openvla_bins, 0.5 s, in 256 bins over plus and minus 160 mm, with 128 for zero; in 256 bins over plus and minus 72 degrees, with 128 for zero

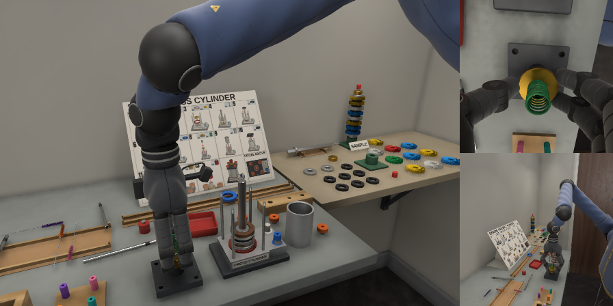R -107 180 554, 3 93 36, 35 33 -88, 37, tips 0 -30 176, 15 31 178, -15 29 178. Base. Camera 1234, -2 -93 -36

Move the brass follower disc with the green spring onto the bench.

128 135 131 128 128 128 69 128 116 131 128 138 130 128 137 130 128 128 128
